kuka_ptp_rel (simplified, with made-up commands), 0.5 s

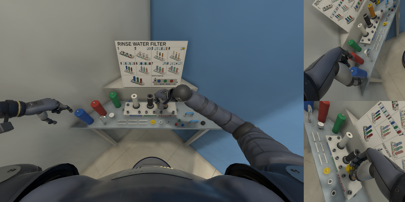R joints 38 33 -54 118 37 -75 24, 466 -49 212, 1 0 -100, 77 64 1, 6, tips 15 36 124, 24 58 125, 6 56 126, -10 42 58, -22 41 52. L joints 34 114 -63 118 135 -30 -60, 348 443 282, 0 0 -100, -78 62 0, 43, tips 15 -8 125, 15 -86 126, 6 -44 74, -10 -40 66, -21 -39 60. Torso joints 886. Base. Head 0 55. Camera 121 -1 737, 57 0 -82, 0 -100 0

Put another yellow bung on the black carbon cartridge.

R: PTP_REL {A1 8.57, A2 -12.75, A3 -0.92, A4 -21.72, A5 1.62, A6 3.38, A7 -6.25}
R: GRIP(0.0)
L: PTP_REL {A1 0.03, A2 0.25, A3 -0.06, A4 0.35, A5 -0.02, A6 0.19, A7 0.05}
L: GRIP(42.2)
